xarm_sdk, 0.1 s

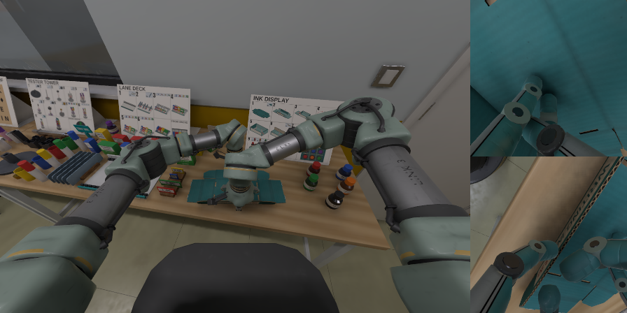R 394 -13 901, 15 0 -99, 99 -7 15, 11, tips 0 2 146, 17 10 109, -16 10 109. L 514 -1 864, -14 -3 -99, 99 -1 -14, 28, tips 0 -34 130, 10 -10 155, -15 -9 156. Base. Head 0 44. Camera 105 1 1413, 72 0 -69, 0 -100 0
right.set_servo_cartesian([393.8, -12.9, 901.0, 171.3, -0.5, 85.9])
right.set_gripper_position(66)
right.move_thumb(0.0, 1.8, 145.8)
right.move_index(16.6, 9.8, 108.7)
right.move_middle(-16.4, 10.2, 108.6)
left.set_servo_cartesian([514.3, -1.2, 864.1, -171.7, 1.6, 89.9])
left.set_gripper_position(165)
left.move_thumb(0.0, -33.8, 129.9)
left.move_index(10.3, -10.5, 155.1)
left.move_middle(-14.6, -8.5, 155.5)
base.move(0.0, 0.0, 0.0)
head.move(0.1, 43.8)

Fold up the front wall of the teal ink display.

right.set_servo_cartesian([396.3, -57.6, 926.6, 175.8, -1.9, 66.3])
right.set_gripper_position(61)
right.move_thumb(0.0, 0.4, 146.2)
right.move_index(16.5, 9.7, 108.5)
right.move_middle(-16.3, 10.5, 109.2)
left.set_servo_cartesian([514.6, 2.3, 863.6, -172.1, 0.0, 90.0])
left.set_gripper_position(171)
left.move_thumb(0.0, -33.8, 130.0)
left.move_index(15.7, -14.2, 155.9)
left.move_middle(-17.3, -3.0, 155.0)
base.move(-0.2, 0.0, 0.0)
